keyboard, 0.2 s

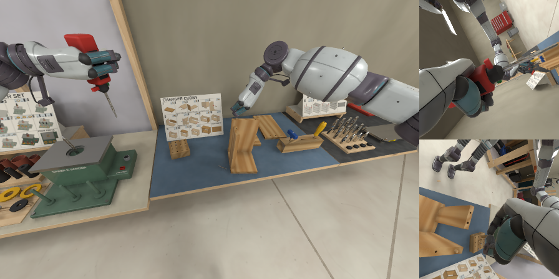R 117 325 581, -41 79 45, -47 23 -85, 0, tips 24 45 134, 27 67 136, 9 56 78. L -261 91 455, 56 2 83, -82 11 56, 0, tips 13 -57 141, 27 -38 131, 8 -44 97. Base. Head -11 41. Camera 1442, 0 66 76, 100 0 0

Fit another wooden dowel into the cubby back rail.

R> d6 f6 s8 k2 e4 j6
